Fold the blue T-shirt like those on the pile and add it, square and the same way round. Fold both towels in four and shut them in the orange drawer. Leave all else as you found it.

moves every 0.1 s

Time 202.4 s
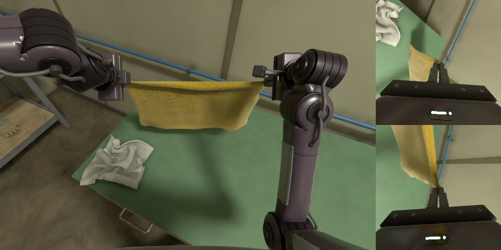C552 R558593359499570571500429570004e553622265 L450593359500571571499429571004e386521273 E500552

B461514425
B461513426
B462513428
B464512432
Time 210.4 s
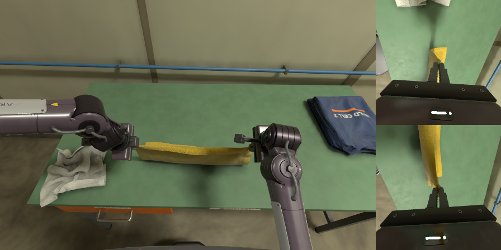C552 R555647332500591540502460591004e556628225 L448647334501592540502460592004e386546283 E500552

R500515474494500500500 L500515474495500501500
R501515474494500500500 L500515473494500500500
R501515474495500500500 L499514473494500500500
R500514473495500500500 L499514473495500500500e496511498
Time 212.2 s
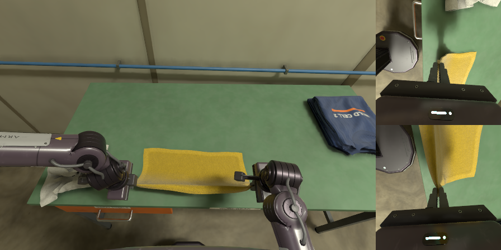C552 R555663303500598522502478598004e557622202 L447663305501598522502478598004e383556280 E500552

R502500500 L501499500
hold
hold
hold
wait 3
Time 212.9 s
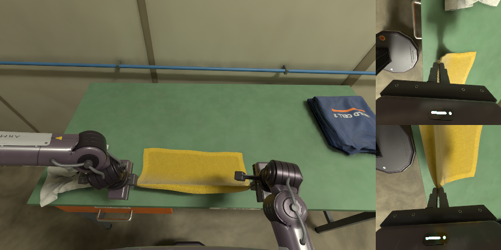C552 R555663304500598522502478598004e557622202 L448663306501598522502478598004e383556280 E500552

R501500502499500500500 L500499503499500501500
R501500506 L500499507
R501500510499500500500 L501500511499500500500
R501500512498501500500 L501501514498500500500
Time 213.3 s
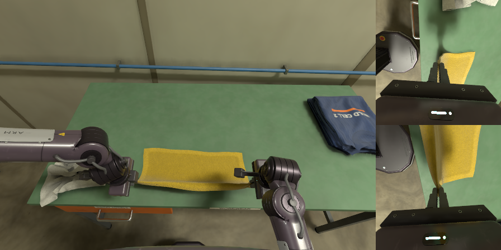C552 R555663307500598521502479598004e557623206 L448663309500598521502479598004e384556282 E500552

R501501516 L501501517e508496510
R502502519498500500500 L501501521498501500500
R502503520498500500500 L501503523498501500500
R502503520497501500500 L501504522498500500500
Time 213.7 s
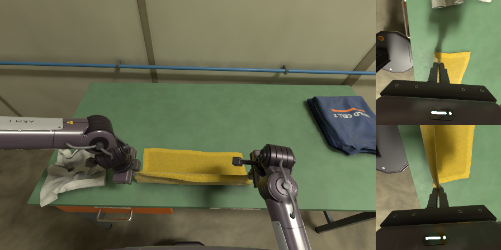C552 R555664315500598518503482598004e557626216 L448664318501598517503482598004e388555285 E500552

R502505520497501500500 L501506521497500501500
R501508519498500500500 L501508520497500501500
R501510518498500500500 L501510520498501500500
R502511517497500500500 L501511519498501500500
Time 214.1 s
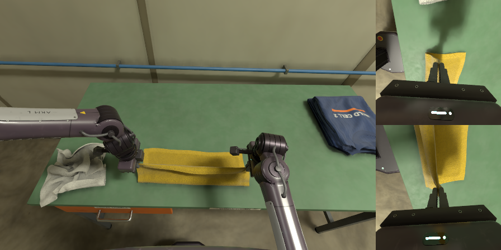C552 R556667322500599514503486599004e557628227 L448667326500599514503486599004e393557290 E500552

R502513516497501500500 L501513517497500500500
R501514516498501500500 L501514517497500500500
R501515516498500500500 L501514517498500500500e518506512
R501515516497500500500 L501514517498500501500
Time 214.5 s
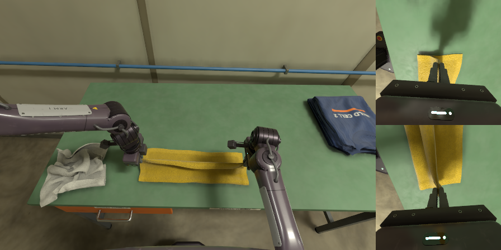C552 R556674331500600509504491599004e555628236 L449674336501600509504491599004e400560294 E500552

R502515515497501500500 L500514517497500501500
R502515515497500500500 L501515516496501500500
R501515514496500500500 L501515515497501500500
R501515513496501500500 L500516514497500500500
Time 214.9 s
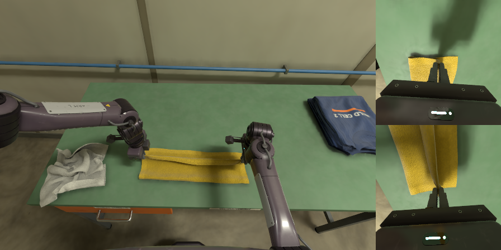C552 R556681338500600504505496600004e554627245 L449681343500600504505496600004e408565298 E500552

R501514511497500500500 L500514512497500500500
R501512509498500500500 L500511509497500501500
R501509506 L500508506
R501506503499500500500 L500506504499500500500
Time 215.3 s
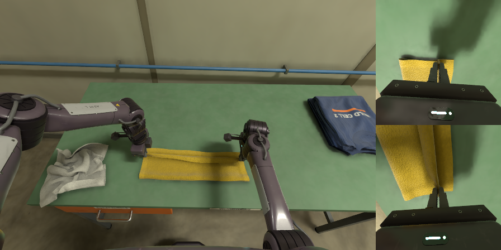C552 R557687343500600500505500600004e553625252 L449687348499600500505500600004e416570300 E500552

R500502501
L500500499
hold
hold
R501500499500500500532 L500499499500500500532
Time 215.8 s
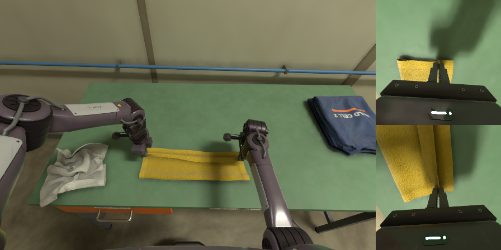C552 R557688343500600500505500600004e553625253 L449688349500600500505500600004e417571301 E500552

hold
hold
hold
hold
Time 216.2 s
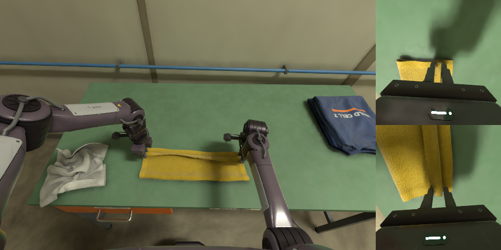C552 R557688343500600500505500600033e553625253 L449688349500600499505501600023e417571301 E500552

hold
hold
hold
R500499501 L500499500
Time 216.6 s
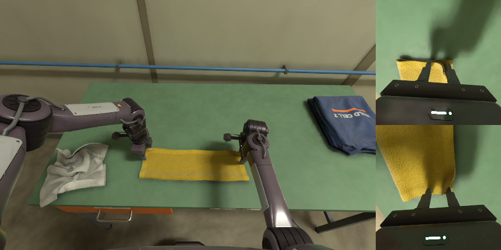C552 R557688343500600500505500600036e553625253 L449688349500600499505501600036e417571301 E500552

R500499504 L500500504
R500499508 L500500508
R500499512 L501499512
R500499515 L500498514
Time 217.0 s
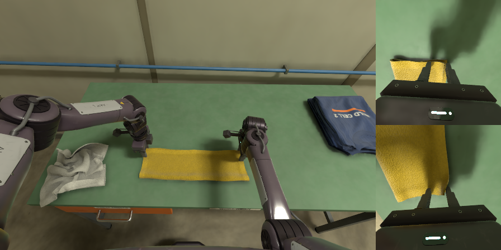C552 R557688348500600500505500600036e553624257 L449688354500600499505501600036e420572302 E500552

R500498515 L500498515501500500500
R501496514501500500500 L500497514502500500500
R501494514502500499500 L500494513502500500500
R500491512502500499500 L500491511502500500500
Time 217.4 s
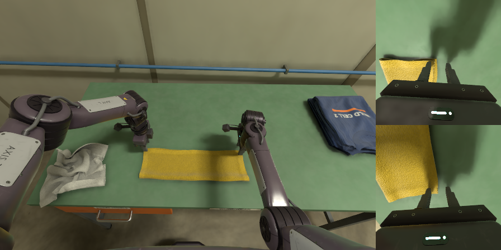C552 R557686355501600501505499600036e553621263 L449686360500600501505499600036e425573302 E500552

R500488507502500500500 L500487507502501500500
R500485503502500500503 L500485503502500500503
R500484500 L500484500
R500484499 L500483499
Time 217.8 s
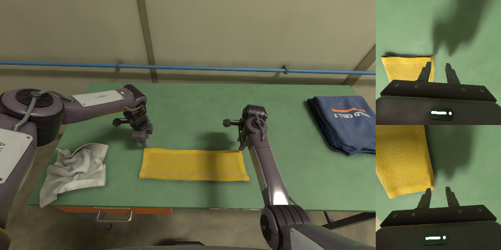C552 R557680357501600503505497600038e553621264 L449680362500600504505496600036e423569303 E500552

R500484499 L500483499
R500485499 L500486498
R500488499 L500488499
R500493499 L500492498
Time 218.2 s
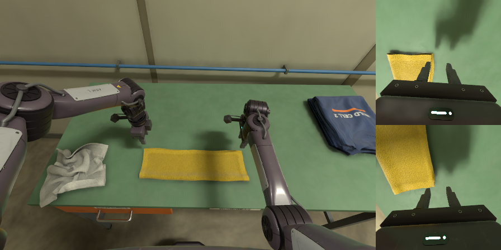C552 R557675357501600503505497600039e554621264 L449675362500600504505496600039e420565303 E500552

L500496498
hold
hold
B498501500
B491505500
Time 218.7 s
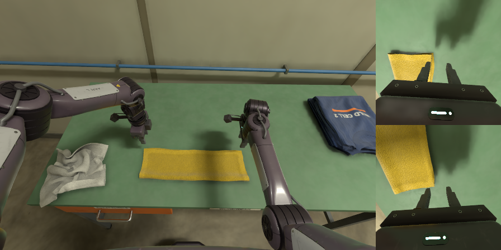C552 R557675357501600503505497600039e554621264 L449674362500600503505497600039e420565302 E500552

R500498498 B482512499
B472518499
B463523499
B456527499
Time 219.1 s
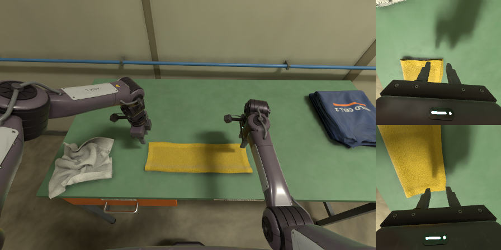C552 R556674355501600503505497600039e554621262 L449674361500600503505497600039e418564301 E500552

B451531498
B447533497
B446534497
B446533498
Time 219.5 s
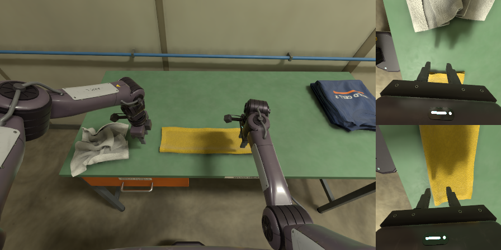C552 R557674357501600503505497600039e554621264 L449674362500600503505497600039e420565303 E500552

B447532498
B450531498
B455529498
B462524498
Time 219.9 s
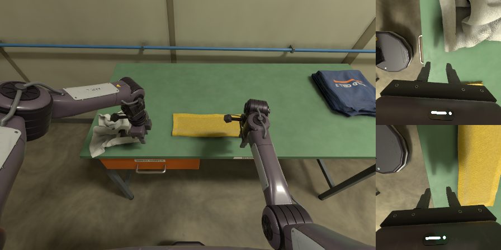C552 R557674357501600503505497600039e555621265 L449674363500600504505496600039e420565304 E500552

B469519499
B478513499
B488508500
hold
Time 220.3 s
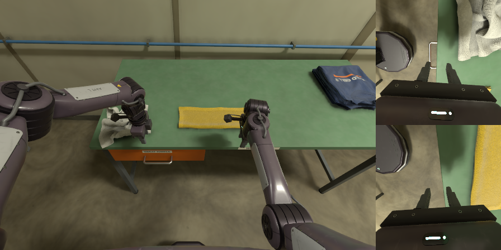C552 R557674358501600503505497600039e555620266 L450674363500600504505496600039e421565304 E500552

hold
hold
hold
hold
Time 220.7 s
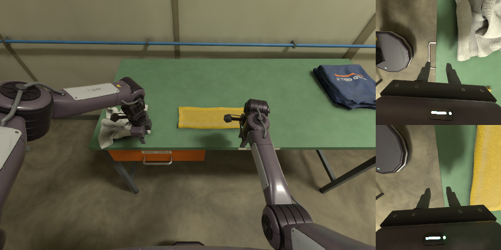C552 R557675356501600503505497600039e554620263 L449674362500600503505497600039e420565302 E500552

hold
hold
hold
hold
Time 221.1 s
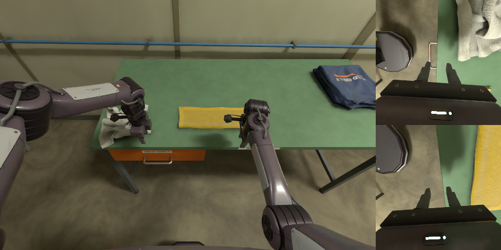C552 R557674357501600503505497600039e554621264 L449674362500600503505497600039e420565303 E500552

hold
R499495498500498500500 L500500495503500500500
R498490498500496500503 L499500491505499500503
R497486498499494500500 L499501487508499500500
